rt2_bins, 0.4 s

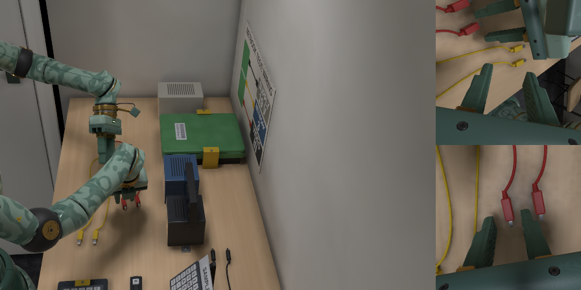R 449 54 50, -4 31 -95, 99 11 -1, 30. L 408 115 146, -6 -69 -72, -44 -63 64, 37. Base. Camera 398 -927 1064, 23 74 -64, 97 -23 8

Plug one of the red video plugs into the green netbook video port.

0 129 129 106 127 127 128 186 128 128 128 128 128 128 170 128 128 128
